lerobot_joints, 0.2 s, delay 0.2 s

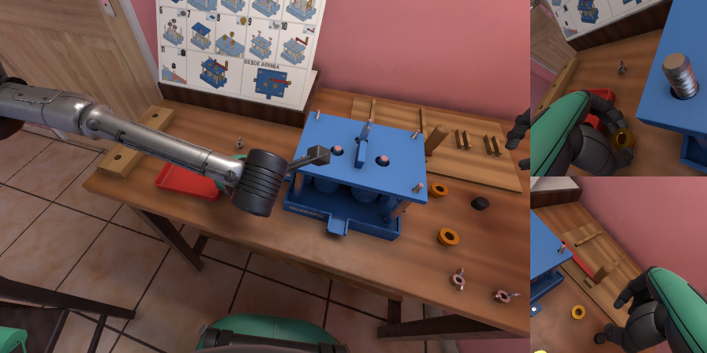R joints 142 104 -120 134 73 -73 31, 416 -343 995, 0 1 -100, 100 4 0, 12, tips 15 28 124, 15 66 126, 7 43 74, -10 40 66, -22 39 60. L joints 98 32 -109 130 49 -102 133, 392 82 849, 2 1 -100, -84 -54 -3, 25, tips 15 -27 124, 24 -67 125, 7 -68 125, -10 -40 63, -21 -39 57. Torso joints 226. Base. Head 6 46. Camera 141 9 1266, 58 8 -81, 11 -99 -2
{"right_j1.pos": 142.1, "right_j2.pos": 103.5, "right_j3.pos": -120.3, "right_j4.pos": 133.6, "right_j5.pos": 73.4, "right_j6.pos": -73.1, "right_j7.pos": 31.1, "right_grip.pos": 12, "right_thumb_x.pos": 15.2, "right_thumb_y.pos": 27.7, "right_thumb_z.pos": 124.3, "right_index_x.pos": 15.2, "right_index_y.pos": 65.9, "right_index_z.pos": 125.6, "right_middle_x.pos": 6.6, "right_middle_y.pos": 43.4, "right_middle_z.pos": 74.0, "right_ring_x.pos": -9.9, "right_ring_y.pos": 40.4, "right_ring_z.pos": 65.9, "right_little_x.pos": -21.5, "right_little_y.pos": 39.0, "right_little_z.pos": 59.6, "left_j1.pos": 98.1, "left_j2.pos": 31.8, "left_j3.pos": -109.4, "left_j4.pos": 129.6, "left_j5.pos": 49.0, "left_j6.pos": -101.8, "left_j7.pos": 133.1, "left_grip.pos": 26, "left_thumb_x.pos": 15.3, "left_thumb_y.pos": -27.2, "left_thumb_z.pos": 123.9, "left_index_x.pos": 23.6, "left_index_y.pos": -67.0, "left_index_z.pos": 125.4, "left_middle_x.pos": 6.5, "left_middle_y.pos": -68.1, "left_middle_z.pos": 125.1, "left_ring_x.pos": -9.8, "left_ring_y.pos": -40.2, "left_ring_z.pos": 63.4, "left_little_x.pos": -21.0, "left_little_y.pos": -39.5, "left_little_z.pos": 57.0, "t1.pos": 225.7, "forward.pos": 0.0, "left.pos": 0.0, "turn_left.pos": 0.0, "pan.pos": 6.4, "tilt.pos": 46.0}

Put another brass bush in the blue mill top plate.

{"right_j1.pos": 142.1, "right_j2.pos": 103.6, "right_j3.pos": -120.2, "right_j4.pos": 133.7, "right_j5.pos": 73.5, "right_j6.pos": -73.2, "right_j7.pos": 31.0, "right_grip.pos": 12, "right_thumb_x.pos": 15.4, "right_thumb_y.pos": 28.1, "right_thumb_z.pos": 123.9, "right_index_x.pos": 15.4, "right_index_y.pos": 65.5, "right_index_z.pos": 125.0, "right_middle_x.pos": 6.6, "right_middle_y.pos": 43.6, "right_middle_z.pos": 73.8, "right_ring_x.pos": -10.0, "right_ring_y.pos": 40.4, "right_ring_z.pos": 65.1, "right_little_x.pos": -21.4, "right_little_y.pos": 39.0, "right_little_z.pos": 59.7, "left_j1.pos": 106.7, "left_j2.pos": 33.1, "left_j3.pos": -104.7, "left_j4.pos": 132.6, "left_j5.pos": 59.6, "left_j6.pos": -103.9, "left_j7.pos": 131.2, "left_grip.pos": 10, "left_thumb_x.pos": 16.4, "left_thumb_y.pos": -40.1, "left_thumb_z.pos": 120.7, "left_index_x.pos": 22.5, "left_index_y.pos": -60.3, "left_index_z.pos": 123.4, "left_middle_x.pos": 5.5, "left_middle_y.pos": -61.4, "left_middle_z.pos": 123.3, "left_ring_x.pos": -9.7, "left_ring_y.pos": -40.1, "left_ring_z.pos": 58.6, "left_little_x.pos": -20.8, "left_little_y.pos": -39.5, "left_little_z.pos": 54.3, "t1.pos": 225.1, "forward.pos": -0.1, "left.pos": 0.0, "turn_left.pos": 0.0, "pan.pos": 6.4, "tilt.pos": 46.0}
